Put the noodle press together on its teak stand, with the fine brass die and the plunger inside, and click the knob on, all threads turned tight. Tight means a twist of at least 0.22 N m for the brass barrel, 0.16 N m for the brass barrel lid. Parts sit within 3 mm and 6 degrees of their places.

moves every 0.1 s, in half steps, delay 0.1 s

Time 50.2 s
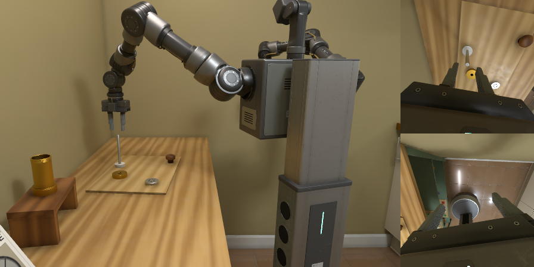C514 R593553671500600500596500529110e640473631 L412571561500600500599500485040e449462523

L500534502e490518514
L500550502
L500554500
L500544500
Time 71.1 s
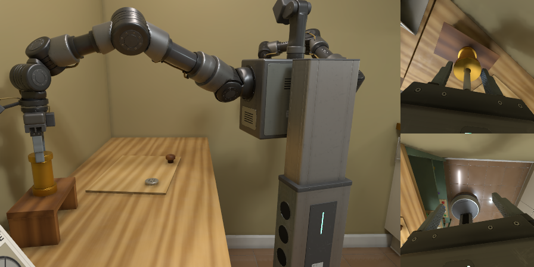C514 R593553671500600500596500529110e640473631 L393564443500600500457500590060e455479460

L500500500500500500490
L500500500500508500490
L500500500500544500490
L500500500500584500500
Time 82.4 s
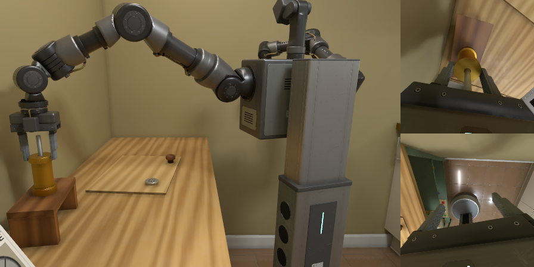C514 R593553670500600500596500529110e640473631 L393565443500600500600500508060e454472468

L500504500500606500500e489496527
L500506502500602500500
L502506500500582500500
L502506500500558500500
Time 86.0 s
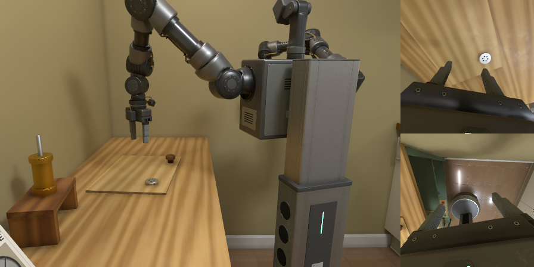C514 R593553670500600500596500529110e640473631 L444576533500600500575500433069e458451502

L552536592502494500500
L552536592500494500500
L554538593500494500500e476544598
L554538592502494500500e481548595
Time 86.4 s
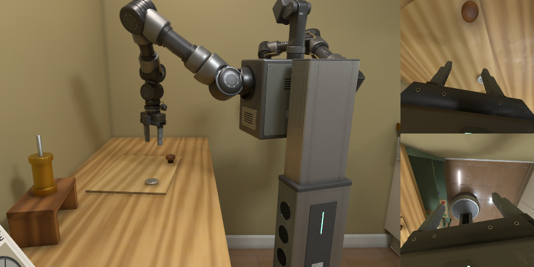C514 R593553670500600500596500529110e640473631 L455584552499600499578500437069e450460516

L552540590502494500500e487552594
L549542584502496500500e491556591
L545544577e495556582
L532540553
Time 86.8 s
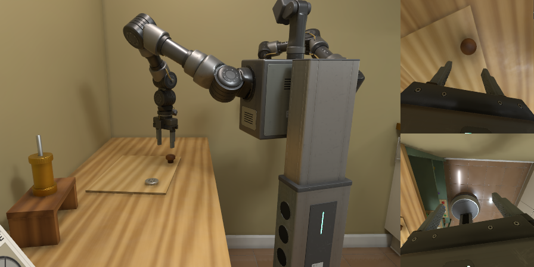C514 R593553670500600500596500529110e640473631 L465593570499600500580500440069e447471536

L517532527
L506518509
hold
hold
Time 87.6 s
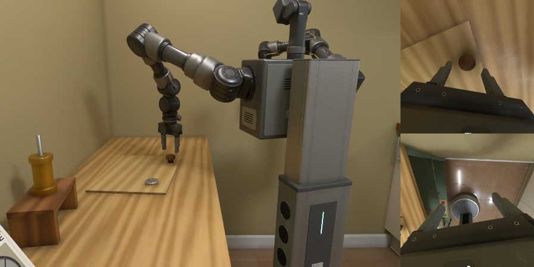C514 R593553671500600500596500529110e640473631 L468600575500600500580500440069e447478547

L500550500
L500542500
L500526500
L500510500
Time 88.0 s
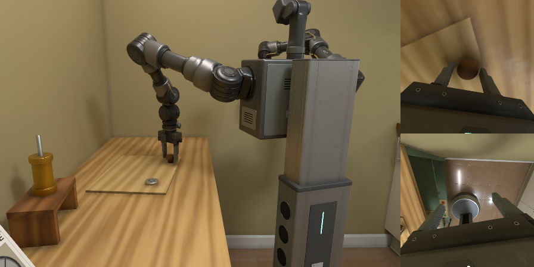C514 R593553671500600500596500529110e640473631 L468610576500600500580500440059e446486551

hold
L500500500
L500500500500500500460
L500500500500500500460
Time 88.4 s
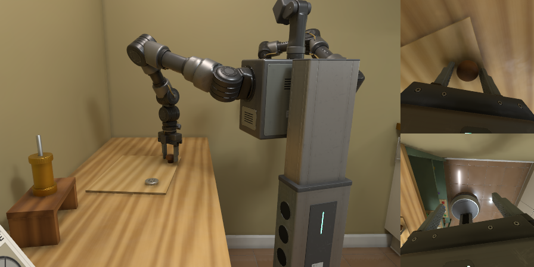C514 R593553670500600500596500529110e640473631 L468610575500600500580500440059e446487552

L502500500500500502460
L502500500500500502460
L500496500500500500490
L497480494500500500490
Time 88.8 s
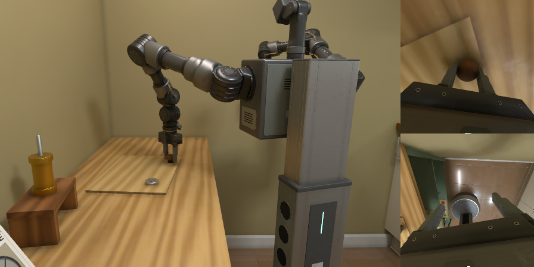C514 R593553671500600500596500529110e640473631 L468610575500600500580500440043e446487552

L491462483500498500490
L476448458500494500500
L463442434500490500500
L454440419500488500500
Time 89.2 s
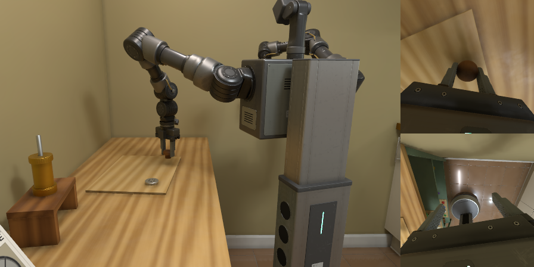C514 R593554671500600500596500529110e640473631 L465602570500600500582500442043e444482544

L451442414498486500500
L448444410498486500500
L450444410498486500500e509468364
L450446410498486500500e523462377
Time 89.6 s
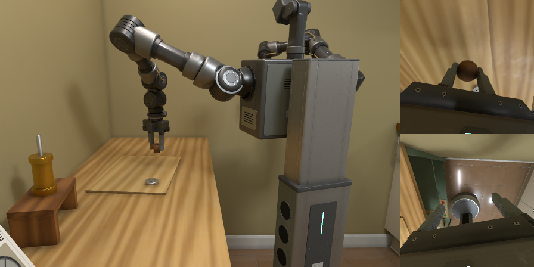C514 R593553671500600500596500529110e640473631 L454590552500600501587500450043e441476515

L448446408498486500500e538452391
L446446407498486500500e550446401
L446446407498486500500e557446414
L448446408498486502500e561450425
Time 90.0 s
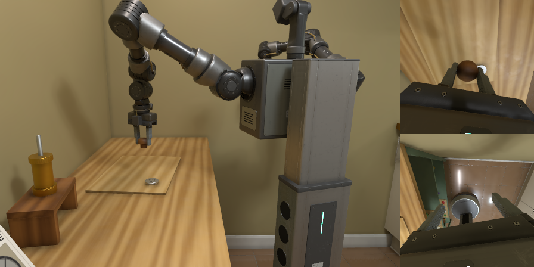C514 R593553670500600500596500529110e640473631 L444579533501600500591500459043e448467491

L446446407498486502500e561454433
L448448408498486500500
L448448410500486500500
L446450408500486500500
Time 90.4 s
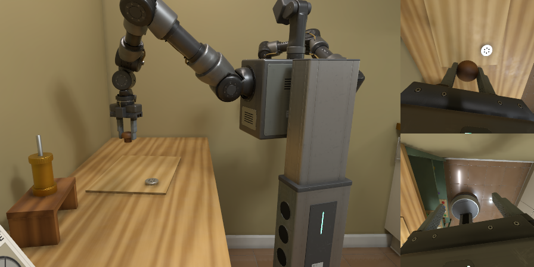C514 R593553670500600500596500529110e640473631 L433568514500600500595500468043e460458477

L446450407498486500500
L448450406498486500500
L448450408498486500500
L446452408500486500500
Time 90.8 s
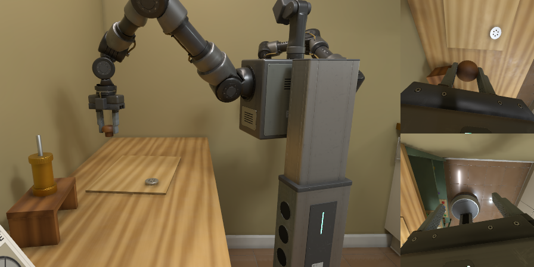C514 R593553670500600500596500529110e640473631 L422558494500600500598500478043e469453469

L446454408500488500500
L446456407498488500500
L446456407498486500500
L448458408498486502500
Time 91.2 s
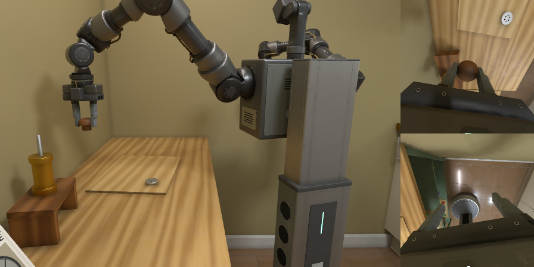C514 R593553670500600500596500529110e640473631 L411548475501600500599499487043e472452468

L446460407498486502500
L445462405500486500500
L446468407500488500500
L451480414498492500500
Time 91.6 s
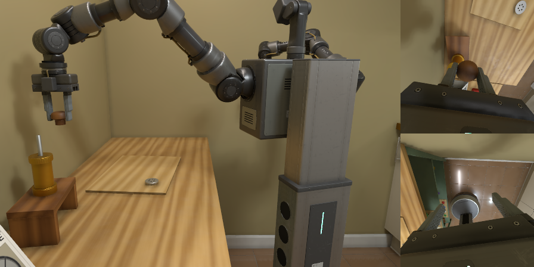C514 R593553671500600500596500529110e640473631 L400540455501600501600500497043e467455470

L460494430
L476514458
L488526482
L497522496
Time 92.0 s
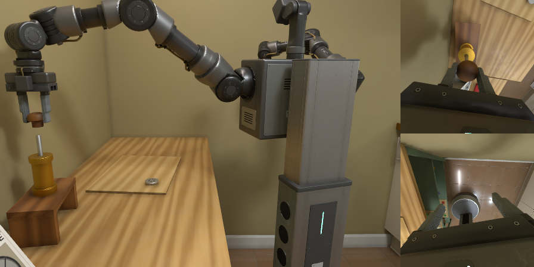C514 R593553670500600500596500529110e640473631 L393540443501600500600499500043e458463472

L502508500
hold
hold
L500506500
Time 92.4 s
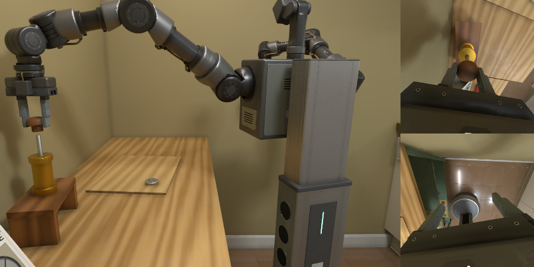C514 R593553671500600500596500529110e640473631 L393542443500600500600500500043e458465470

L500512500
L500514500
L500514500
L502514500
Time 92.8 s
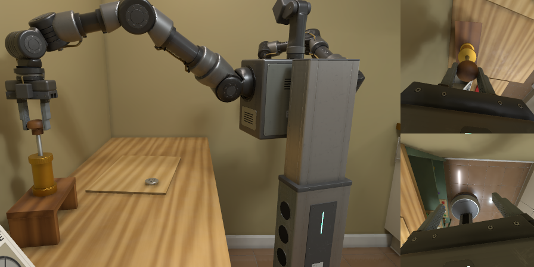C514 R593553670500600500596500529110e640473631 L393545443500600500600500500043e457466470

L502512500
L500508500
hold
hold
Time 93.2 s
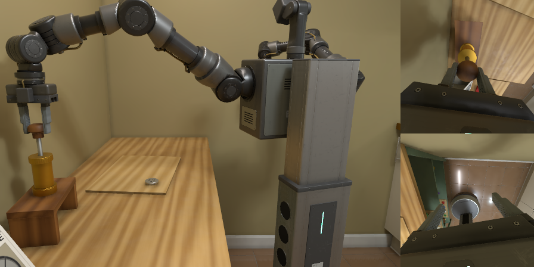C514 R593553670500600500596500529110e640473631 L393547443500600500600500500043e457467469

hold
L502504502
L502510500
L500514500
L500516500
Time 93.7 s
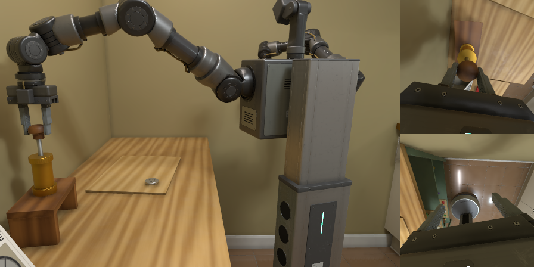C514 R593553671500600500596500529110e640473631 L393548443500600500600500500043e457467468

L500518500
L500522500
L498524500
L498526500
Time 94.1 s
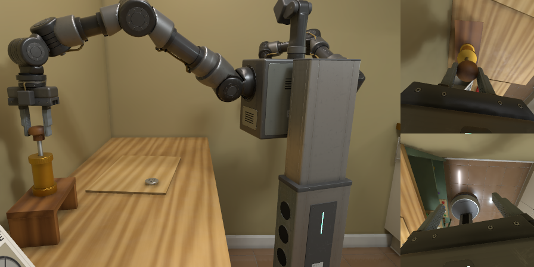C514 R593554671500600500596500529110e640473631 L393548443499600500600501500043e457468468

hold
hold
hold
L498508500
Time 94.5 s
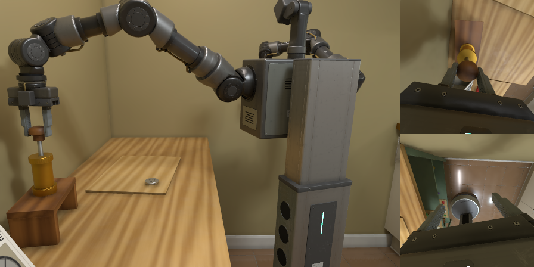C514 R594554671500600500596500529110e640473631 L393549443499600499600501500043e457468468

L498492500
L498472500
L500452502
L505448503
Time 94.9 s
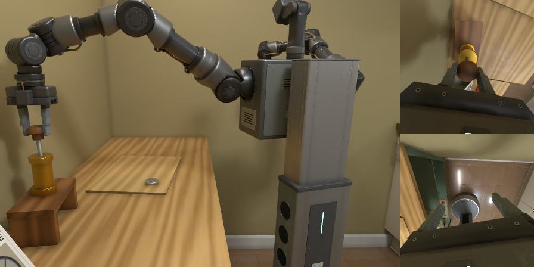C514 R592553670500600500596500529110e640473631 L392547443501600500600499500043e457467469

L504456501
L502476500
hold
hold
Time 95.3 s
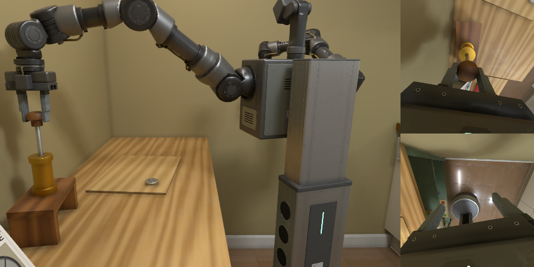C514 R593553671500600500596500529110e640473631 L393538443500600499600500500043e458463472

hold
hold
L502512502
L502528500
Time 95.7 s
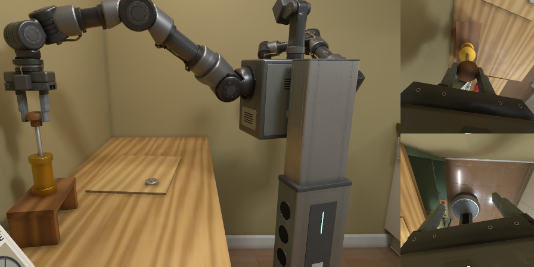C514 R593553671500600500596500529110e640473631 L393539443500600500600500500043e458464472

L500540500
L500542500
L500532502
L502520502500500500516
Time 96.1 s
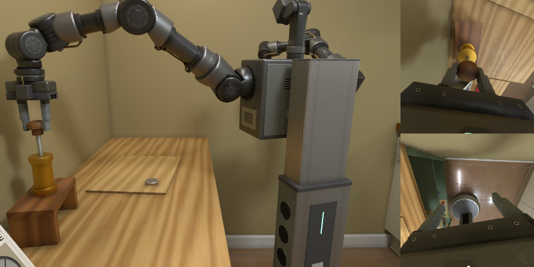C514 R593553670500600500596500529110e640473631 L392546443500600500600500500043e457466469

L502510502
hold
hold
L500496498500500500511
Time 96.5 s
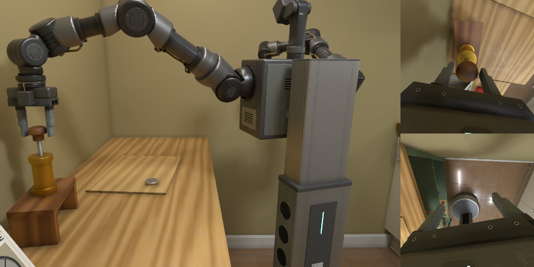C514 R593553671500600500596500529110e640473631 L393549443500600500600500500059e457468468

L500478498
L502456500
L509434504
L518426509
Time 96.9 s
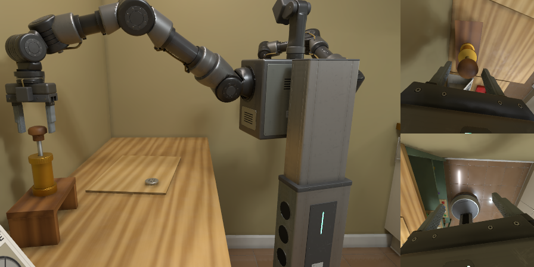C514 R593553670500600500596500529110e640473631 L393545443500600500600500500070e457466470

L540438519
L561464529
L577482538e580438481
L583492539502500500500
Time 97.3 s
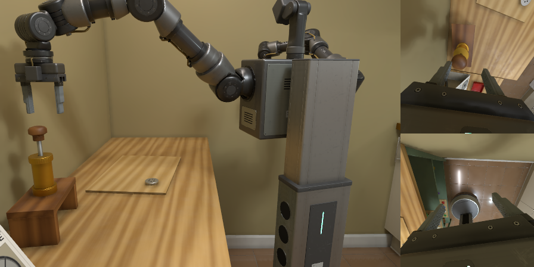C514 R593553671500600500596500529110e640473631 L400533447500600499600500500070e466455471

L570498534e565480455
L548498526e539514438
L523500512e517522452
L507502503
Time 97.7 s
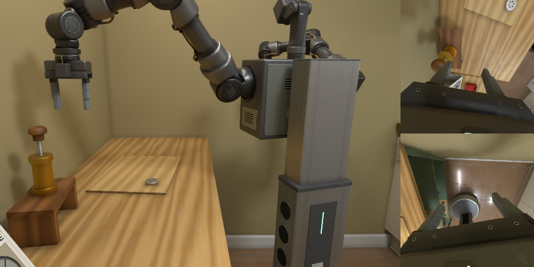C514 R593554671500600500596500529110e640473631 L414531454499600500600501500070e479450462

hold
hold
hold
hold
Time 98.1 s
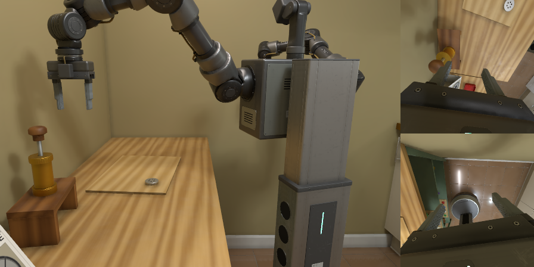C514 R593553671500600500596500529110e640473631 L415532454500600500600500500070e480452460

hold
hold
hold
hold
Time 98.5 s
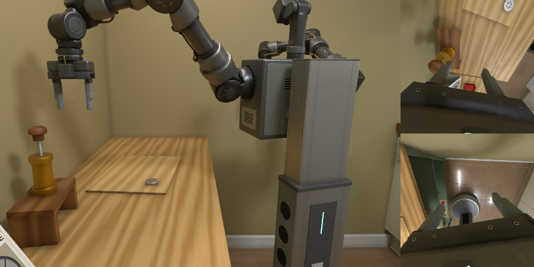C514 R593553670500600500596500529110e640473631 L415532454500600500600500500070e480452460

hold
hold
hold
hold
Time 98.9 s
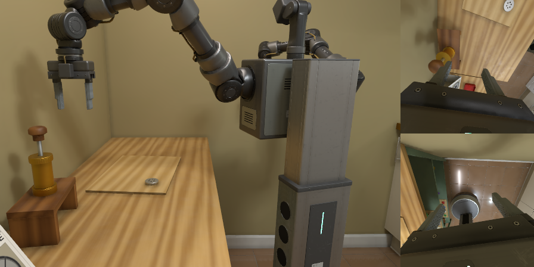C514 R593553671500600500596500529110e640473631 L415532454500600500600500500070e480452460

hold
hold
hold
hold
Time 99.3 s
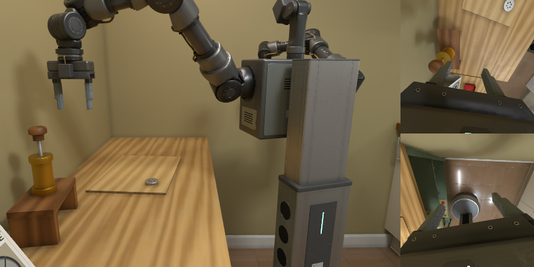C514 R593553671500600500596500529110e640473631 L415532454500600500600500500070e480452460

done
